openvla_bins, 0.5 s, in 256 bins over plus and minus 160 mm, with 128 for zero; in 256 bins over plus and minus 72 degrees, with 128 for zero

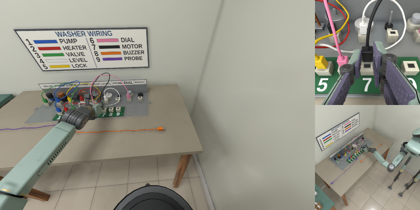R -343 -1 705, -7 -23 97, 100 -5 7, 17. Base. Head -5 42. Camera 554, 0 -74 -67

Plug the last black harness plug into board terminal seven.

127 137 140 128 128 128 0 128 128 128 128 128
